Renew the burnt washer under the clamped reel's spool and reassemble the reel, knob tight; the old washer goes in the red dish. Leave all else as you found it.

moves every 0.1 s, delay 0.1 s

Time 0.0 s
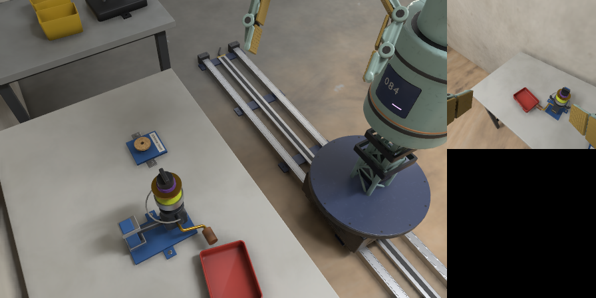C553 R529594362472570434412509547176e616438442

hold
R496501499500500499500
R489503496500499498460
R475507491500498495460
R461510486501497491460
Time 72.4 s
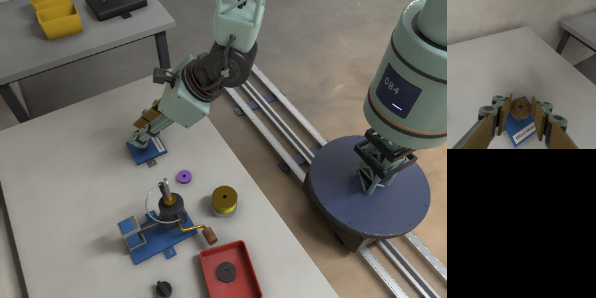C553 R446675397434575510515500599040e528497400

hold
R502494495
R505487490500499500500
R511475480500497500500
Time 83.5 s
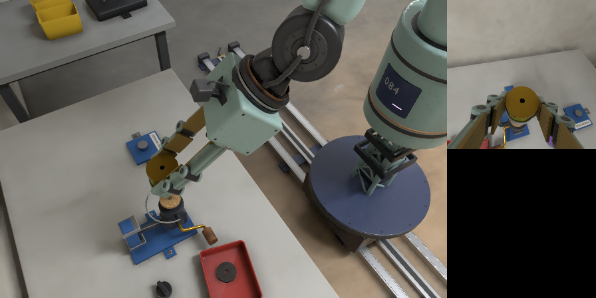C553 R471639343436577492488500599057e568471386

R500529500
R500524500
R500515500
R500508500500500500521
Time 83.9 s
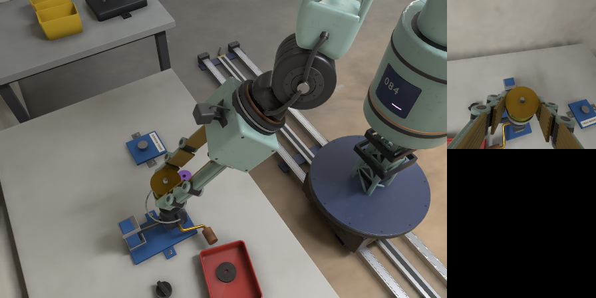C553 R472651343436576492488500599057e561478381

hold
hold
R500500500
hold
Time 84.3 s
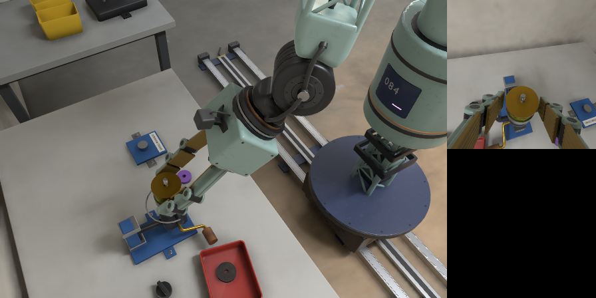C553 R472653343436576492488500599078e560479379

hold
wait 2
R500493500
R500484500
R501468500
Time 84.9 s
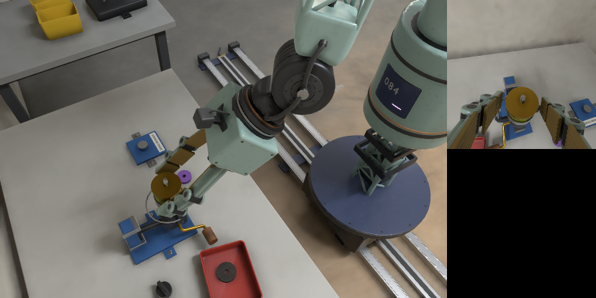C553 R471651343436576492488500599078e560479380

R500458502
R501457509
R501465519500501500500
R502483531500502500500
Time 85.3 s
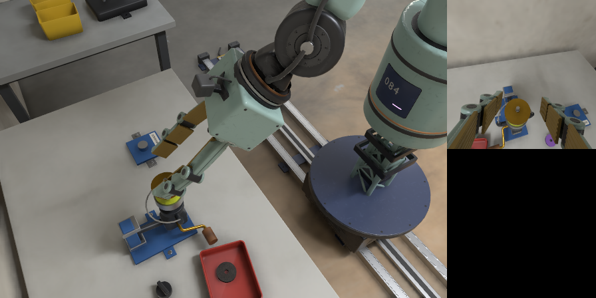C553 R472634346436576492488500599078e571467391

R503498541500503500478
R503519545500504500500
R503532543501504501500
R502544535501504501500
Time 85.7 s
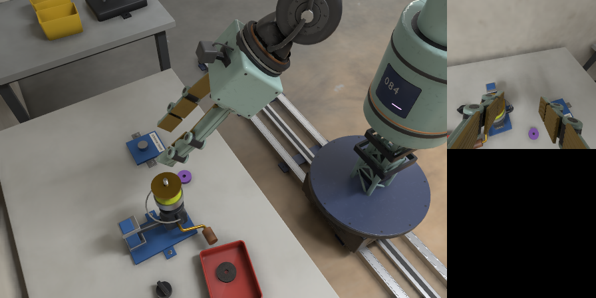C553 R473639363435576494492501600059e567466396

R502549528501504500500
R502553522501505500500
R502555516501504500500
R501554510501504500500
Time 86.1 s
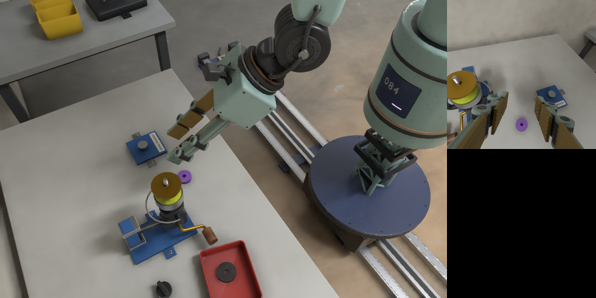C553 R474660373435576498497501600056e551480390

R500550507501503500500
R501536503
R501523502500501500500
R501511500500501500500
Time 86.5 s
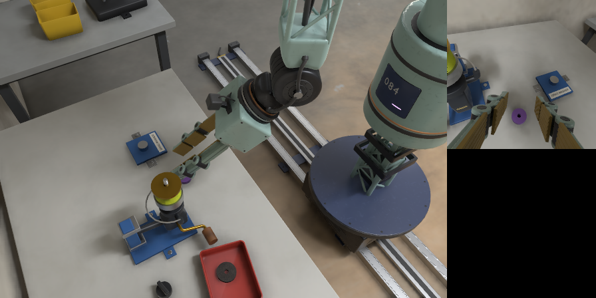C553 R474675375434576500500500600056e541493383

hold
R500500500
hold
hold
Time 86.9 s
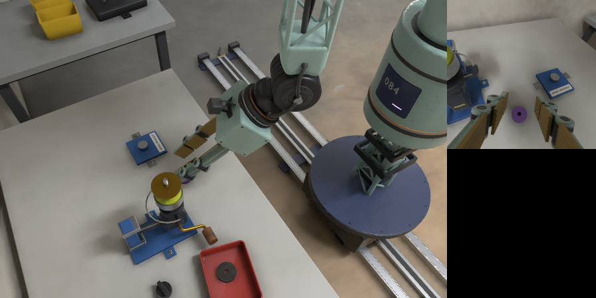C553 R474677375434575500501500600056e540495381

hold
R500507500
R499515500
R499522500
R500523500
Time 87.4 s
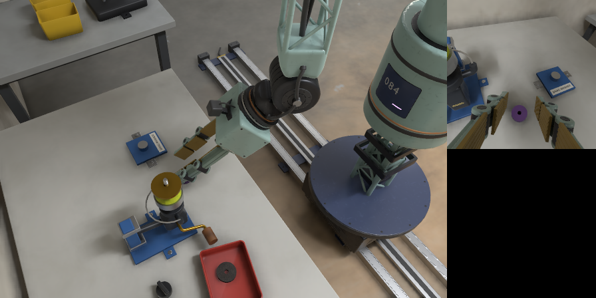C553 R474680375435576500501500600056e538498380

R501517500
R501509500
R500502500
hold
